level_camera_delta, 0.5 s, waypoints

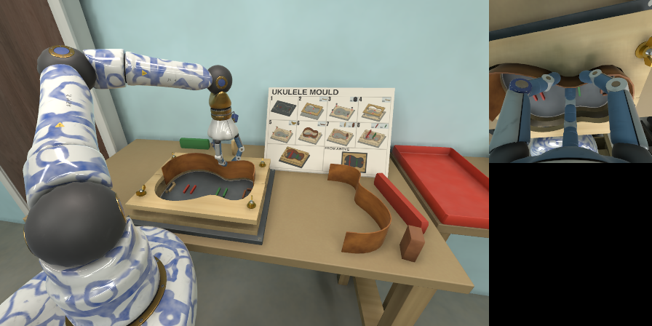R -78 371 639, -1 100 0, 62 1 -78, 24, tips 0 -27 146, 24 10 147, -6 3 145. Base. Camera 463, -2 51 86, 100 4 0

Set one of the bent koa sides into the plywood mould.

R501512503500500500499t500501500i498503500m511494492
